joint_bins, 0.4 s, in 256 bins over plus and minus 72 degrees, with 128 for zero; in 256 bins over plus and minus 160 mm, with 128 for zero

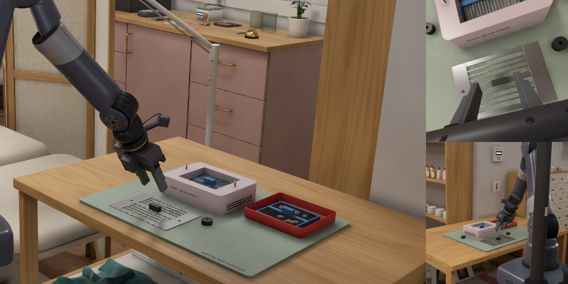R joints 23 29 109 43 21 -67, 499 -124 85, 50 5 -87, 12 -99 0, 49. Torso joints 521. Camera -476 -1352 688, 65 69 -30, 74 -67 6

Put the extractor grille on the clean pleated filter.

128 129 130 132 126 122 114 128
